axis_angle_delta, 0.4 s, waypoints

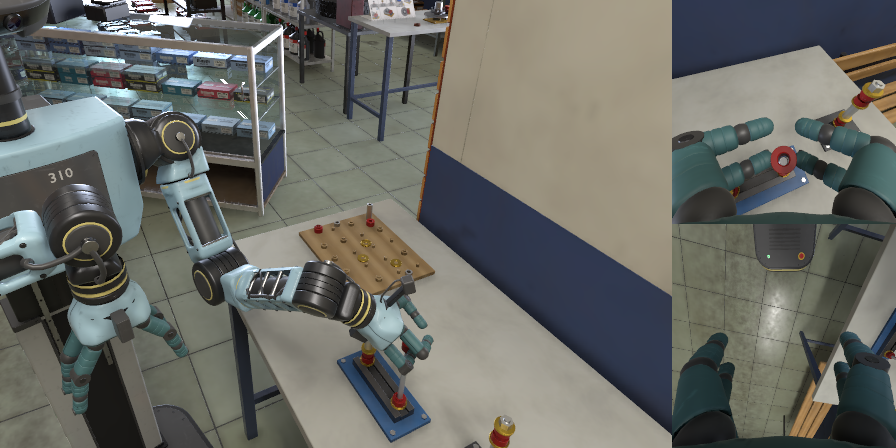R 412 -9 292, 0 0 -100, 0 100 0, 112, tips 19 -66 131, 19 66 131, -19 66 131, -19 -66 131. L 589 396 194, 45 66 -60, 82 -57 0, 17, tips 19 17 109, 19 -17 109, -19 -18 109, -19 17 109. Base. Camera 883 -94 802, -60 57 -57, 67 74 3

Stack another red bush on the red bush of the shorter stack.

right position: 0.0 0.0 0.0
left position: -0.1 0.0 -6.4; rotation: 0.82 -0.57 0.03 3.0; gripper: 1.8; thumb: 0.0 0.1 0.0; index: 0.0 0.0 0.0; middle: 0.0 0.7 -0.4; ring: 0.0 -0.8 -0.4
base: 0.0 0.0 0.0
